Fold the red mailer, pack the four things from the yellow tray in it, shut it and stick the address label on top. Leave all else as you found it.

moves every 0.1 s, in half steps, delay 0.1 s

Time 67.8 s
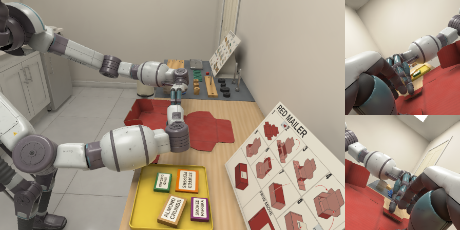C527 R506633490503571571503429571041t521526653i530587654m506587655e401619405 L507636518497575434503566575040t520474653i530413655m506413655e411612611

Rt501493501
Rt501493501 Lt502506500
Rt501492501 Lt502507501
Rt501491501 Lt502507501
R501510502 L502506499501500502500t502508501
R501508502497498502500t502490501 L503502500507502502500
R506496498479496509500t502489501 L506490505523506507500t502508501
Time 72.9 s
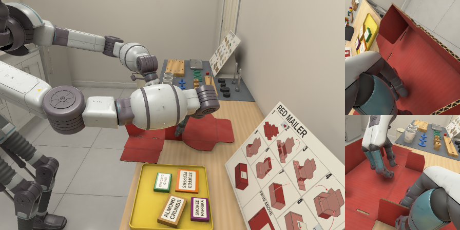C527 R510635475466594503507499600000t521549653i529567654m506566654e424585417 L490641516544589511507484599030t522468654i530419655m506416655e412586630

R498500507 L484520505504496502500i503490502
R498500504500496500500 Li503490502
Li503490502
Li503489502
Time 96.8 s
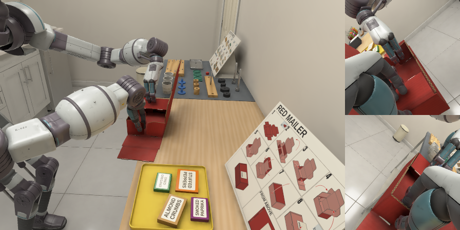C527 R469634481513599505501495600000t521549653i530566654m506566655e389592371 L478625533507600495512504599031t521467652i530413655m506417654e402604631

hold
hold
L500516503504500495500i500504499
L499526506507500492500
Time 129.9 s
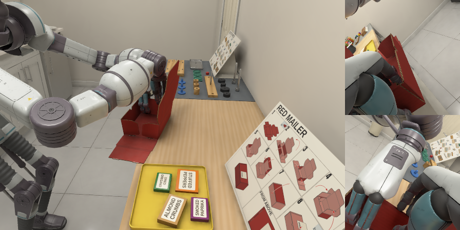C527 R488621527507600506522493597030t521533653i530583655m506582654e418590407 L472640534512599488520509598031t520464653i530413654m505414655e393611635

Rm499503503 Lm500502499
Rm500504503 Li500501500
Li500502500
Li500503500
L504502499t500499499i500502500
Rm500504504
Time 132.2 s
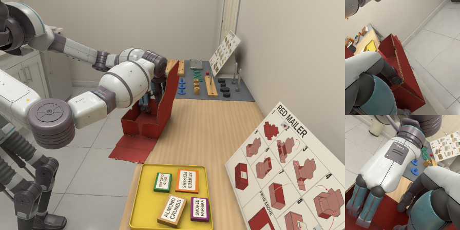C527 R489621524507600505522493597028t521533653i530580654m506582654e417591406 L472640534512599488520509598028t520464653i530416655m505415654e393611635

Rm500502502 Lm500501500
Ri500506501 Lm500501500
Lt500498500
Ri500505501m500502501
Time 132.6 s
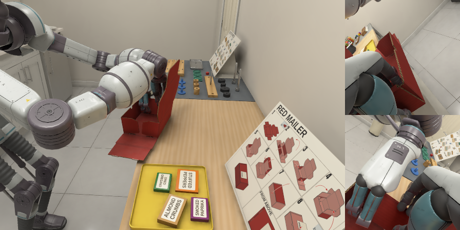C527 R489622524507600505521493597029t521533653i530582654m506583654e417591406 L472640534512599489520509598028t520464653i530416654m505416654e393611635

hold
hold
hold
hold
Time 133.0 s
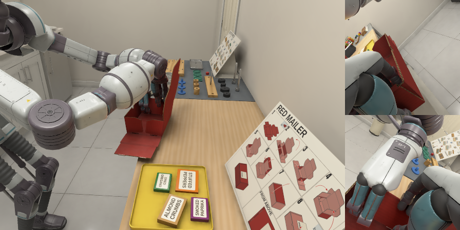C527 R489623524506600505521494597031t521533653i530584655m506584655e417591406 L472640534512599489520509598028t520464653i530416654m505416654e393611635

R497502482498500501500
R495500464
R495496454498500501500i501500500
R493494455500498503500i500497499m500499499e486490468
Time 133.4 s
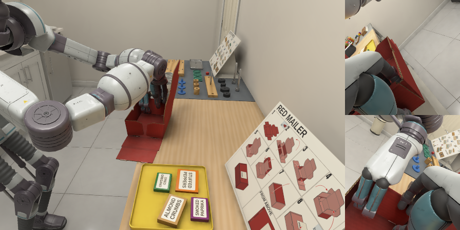C527 R488623519506600504522495598032t521533653i530587655m506584655e415591403 L472641534512599488520509598028t520464653i530416654m505416654e393611635

R494494456500498503500
R496496455
R493498455497500502500i500499500
R493496455497498502500
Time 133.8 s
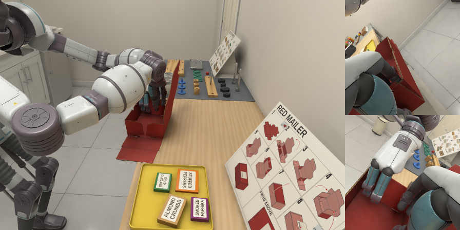C527 R487622509505600503521496598030t521533653i530584654m506583654e412590396 L472641534512599488520509598028t520464653i530416654m505416654e393611635

R494494456
R496496455500500503500
R495496454500500503500
R493496455498498504500 Li500502499
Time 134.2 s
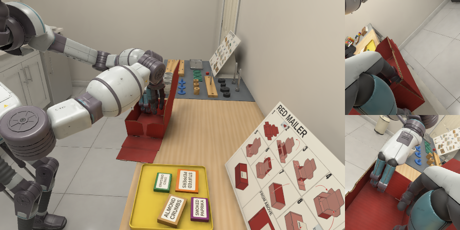C527 R485621499504600503520497598030t521533653i530583655m506583654e408589390 L472640534512599488520509598028t520464653i530416654m505416654e393611635

R494496456e485488474
R494496456
R493494455498498501500 Li500502500
R493496455
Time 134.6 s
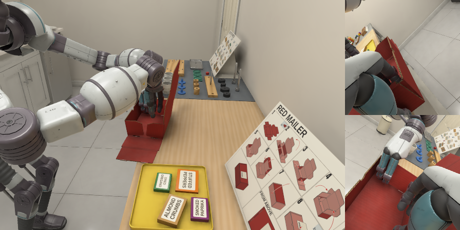C527 R484620489502600502519498598030t521533653i530583655m506583654e404587384 L472641534512599488520509598028t520464653i530416654m505416654e393611635

R494496456500500503500 Lt501499499
R496496455498500504500
R496496455
R494496456498498501500
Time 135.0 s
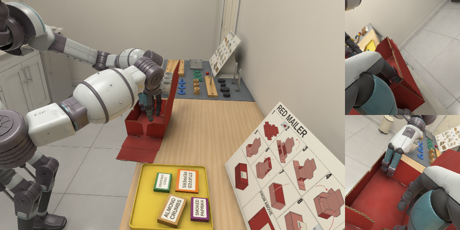C527 R483618479501600501518499598030t521533653i530583655m506583654e400586379 L472641534512599488520509598028t521464653i530416654m505416654e393611635

R493496455498494501500
R496498458500492503500e488488481
R498500474e493490488 Lt500498500e502494503
hold
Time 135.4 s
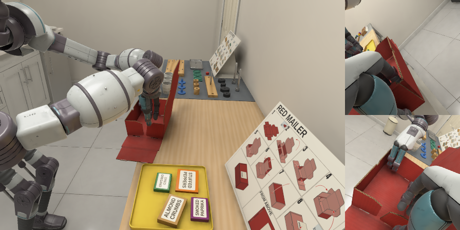C527 R482618470500600501514499599030t521533653i530583655m506583654e396585374 L472641534512599488520509598028t521464653i530416654m505416654e393611635

hold
hold
Li500501500
R501500502 Lt499499500
R506500531
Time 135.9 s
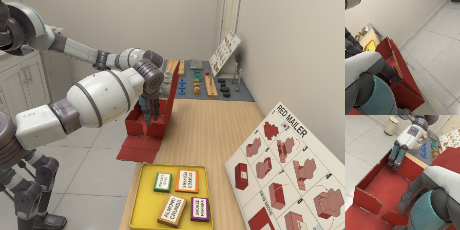C527 R481618470500600500514500599030t521533653i530583655m506583654e396584374 L472641534512599488520509598027t521464653i530416654m505416654e393611636

R511500567
R514500587
R515500589 Lt500498500
R514500587e543500553
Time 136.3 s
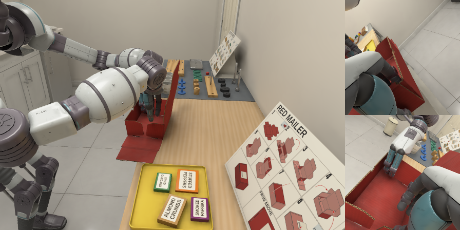C527 R483618482499600500514500599030t521533653i530583655m506583654e402586381 L472641534512599489520509598028t520464653i530416654m505416654e393611636

R513500586e541496554 L500500500
R512498584 Li500501500
R513498586500500497500
R514500587
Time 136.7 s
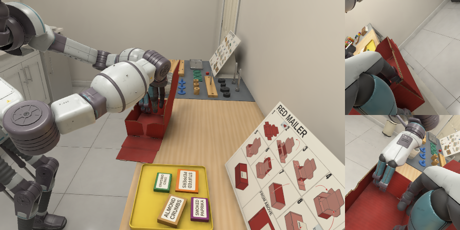C527 R486618501499600500514500599030t521533653i530583655m506583654e412586393 L472640534512599489520509598028t520464653i530416654m505416654e393610636

R514500587
R513500586e533494563
R512500581e531492560 Lt500499499
R507498552
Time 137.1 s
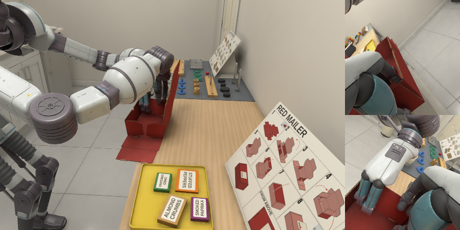C527 R489618520499600500514500599030t521533653i530583655m506583654e420586408 L472641534512599489520509598028t520463653i530416654m505416654e393610636

R502502519 Lt500500499i500501499
hold
Lt501500500
hold
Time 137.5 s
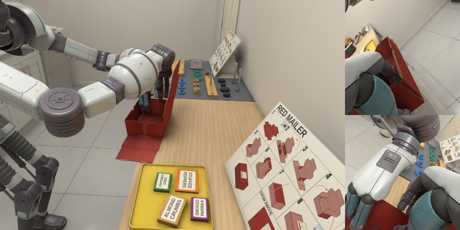C527 R490618527500600500514500599030t521533653i530583655m506583654e422585413 L472641534512599488520509598028t520464653i530416654m505416654e393611636

hold
R500510503
R500518503
R500524500
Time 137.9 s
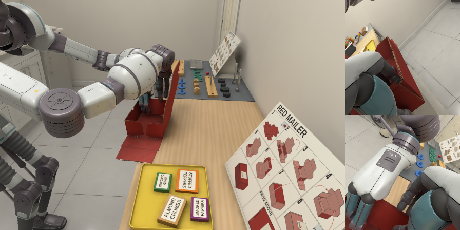C527 R490618527500600500514500599030t521533653i530583655m506583654e422586413 L472641534512599488520509598029t521465653i530416654m505416654e393611636

R502520499 Li500502500
R500518497 Lt500498500
hold
Rm500501501 Lt500498500
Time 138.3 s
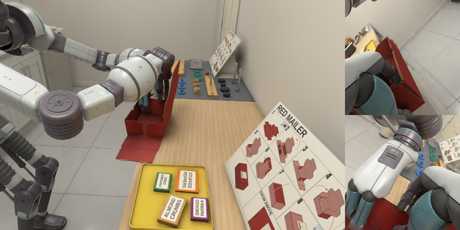C527 R490620527500600501514499599030t521533653i530583654m506582654e421587413 L472640534512599488520509598029t520465653i530416654m505416654e393611636

hold
Rm500502501 Lt500498500i499501500
Ri500501501
hold
R502522499m500503501 Lt500498500i500501500
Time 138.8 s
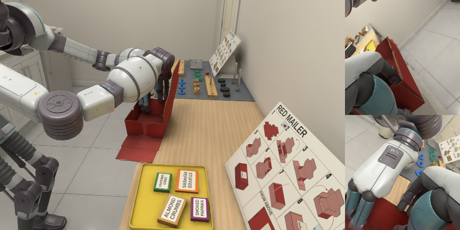C527 R490620527500600502514498599029t521533653i530583654m506582654e421587413 L472640534512599488520509598028t520464653i529416654m505416654e393611636

R502526499
Li501501500
Lt500497500
Ri500502501
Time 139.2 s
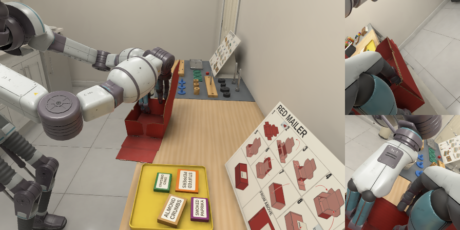C527 R490620527500600503514497599029t521533653i530582654m506582654e421588413 L472640534512599489520509598028t520464654i530416654m505416654e393611636

Rm500504502
R500526497
R500530497 Lt501497499
R500532497
R500534497
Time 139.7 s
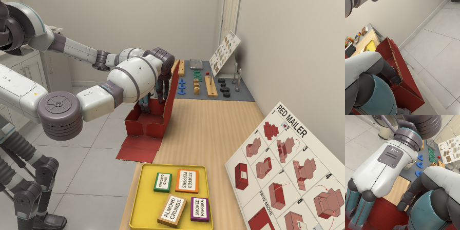C527 R490620527500600503515497599030t521533653i530583655m506582654e421588413 L472640534512599489520509598028t520464654i530416654m505416654e393610636

Rm500504502
Lt501497499
Ri500502501m500505502
hold
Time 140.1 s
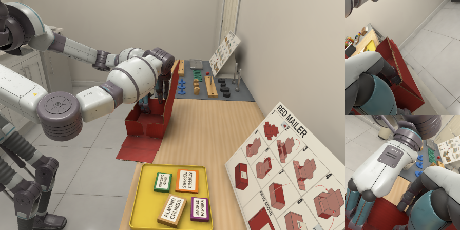C527 R490620527500600503515497599029t521533653i530583655m506582654e421588413 L472640534512599489520509598028t520464653i530416654m505416654e393611636

Ri501503501 Lt502499500i500499500m500503500
L505502504m500504500
Rm500506501 L505504506t501500500m500504500
L503504508t501499500m500499500
Ri500502501 L504504509t501490498i500506499m500502499
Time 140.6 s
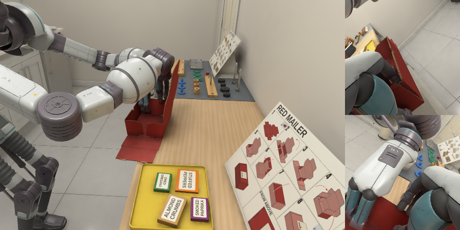C527 R490620527501600503515496599031t521533653i530584655m506583654e421588413 L472640534512599488520509598028t521464653i530415654m505418654e393611636

L506504508t502481495i499512497m501505498
Rm500504502 L505504506t502477492i499516496m501508497
hold
R500532497 Lt502483494i500511497m500506499
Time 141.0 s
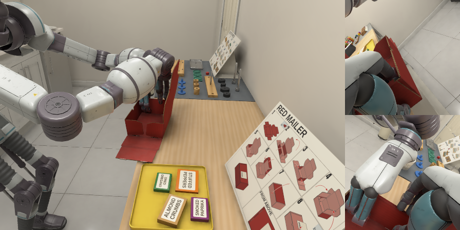C527 R490620527500600503515497599030t521533653i530583655m506584654e421588413 L472641536512599489520509598012t522454651i529422653m506422653e392610637

L503498498i500510497
Rm499505502
Lt502484494i500510497m500505498
Ri500503501 Lt502483494i500510497
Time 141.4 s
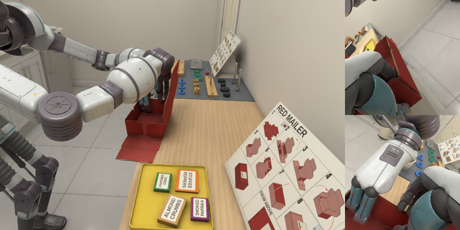C527 R490620527500600503515497599030t521533653i530583654m506583654e421588413 L472641536512599489520509598009t522453651i530424653m506424653e392610637

hold
hold
L504502499t502483494i500511497m500505499
Ri501504501 L503504500
L504506502
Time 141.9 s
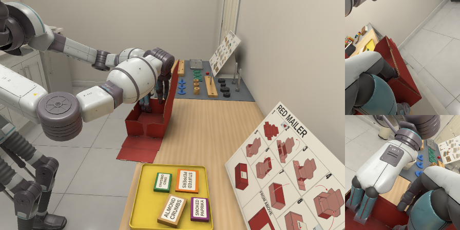C527 R490620527500600503514497599030t521533653i530583654m506583654e421588413 L472641536512599489520509598008t522452651i530424653m506424653e392610637

Rm500505502 L504510502
Rm500505503
Lt502483494i499512496m500506498
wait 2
Lt499495501i500506500m500508498
hold
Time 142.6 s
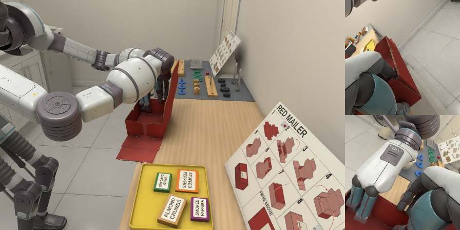C527 R490620527501600503515497599030t521533653i530583654m506583654e421588413 L472641536513599488520509598008t522452651i530424654m506425653e392611637

L504510502
Lt500493499m501507498
Ri500503502 Lt500492499
Li500505499
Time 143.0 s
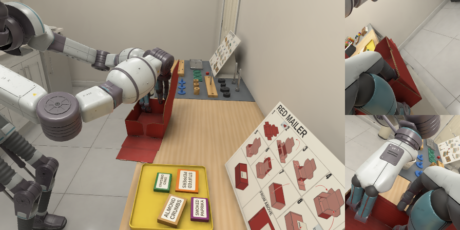C527 R490620527501600503515497599030t521533653i530583655m506584654e421588412 L472641536513599488520509598009t521454654i530425655m506426654e392611637

Ri500503501
R502534499m499504502
hold
hold
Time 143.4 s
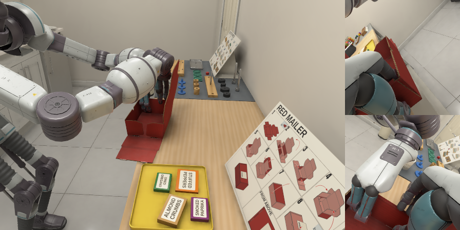C527 R490620527501600503514497599030t521533653i530583655m505584655e421588412 L472641536513599488520509598009t521454655i530424655m506426655e392610637

Rm500504502
R502536496
hold
R501536494
hold
